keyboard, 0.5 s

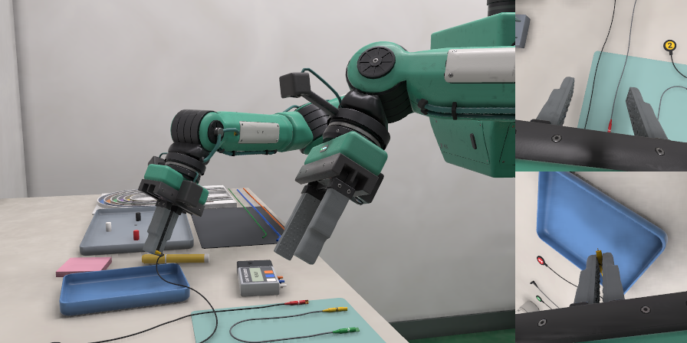R -167 241 798, -31 86 -40, 53 51 68, 5. L 39 158 513, -48 81 -34, -25 25 94, 59. Camera 306, 0 15 99, 100 1 0

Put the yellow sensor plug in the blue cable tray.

R> a1 f14 s1 x4
